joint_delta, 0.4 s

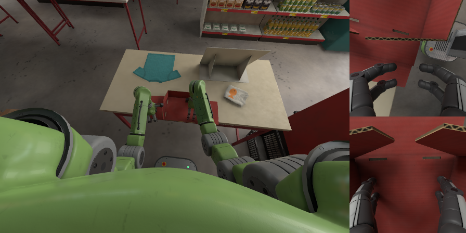R joints -17 8 27 65 137 124 -27, 513 -67 15, -1 0 -100, -100 -1 1, 126, tips 19 -75 147, 18 72 148, -18 72 148, -18 -75 146. L joints 3 -21 47 78 51 -130 58, 427 197 28, -1 -7 -100, -97 -22 2, 41, tips 18 29 131, 18 -29 131, -18 -29 131, -18 29 130. Torso joints 753. Base. Camera 92 8 777, 42 5 -91, 11 -99 0

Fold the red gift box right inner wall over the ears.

R497480495516508483512500t499504501i500501500m500502499r500504502 L500501501499501498501499t500501500i500500500m500500499r500500501
